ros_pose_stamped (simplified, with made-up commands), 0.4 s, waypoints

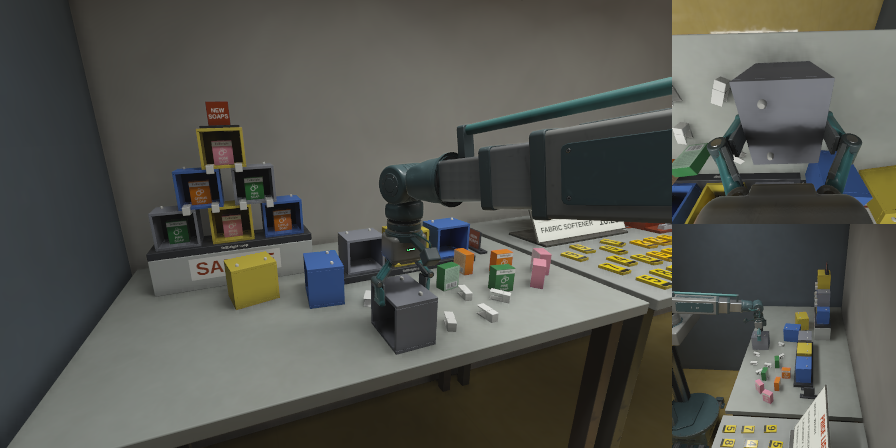R 585 142 82, 0 0 -100, -2 100 0, 85. Base. Camera 77 427 400, 92 -28 -27, -30 -95 -4
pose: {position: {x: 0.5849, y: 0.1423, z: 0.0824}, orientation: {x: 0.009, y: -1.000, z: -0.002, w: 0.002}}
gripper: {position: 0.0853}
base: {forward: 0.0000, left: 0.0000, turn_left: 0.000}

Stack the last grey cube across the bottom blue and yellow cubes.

pose: {position: {x: 0.5892, y: 0.1386, z: 0.1074}, orientation: {x: 0.003, y: -1.000, z: 0.001, w: -0.002}}
gripper: {position: 0.0790}
base: {forward: 0.0000, left: 0.0002, turn_left: 0.000}
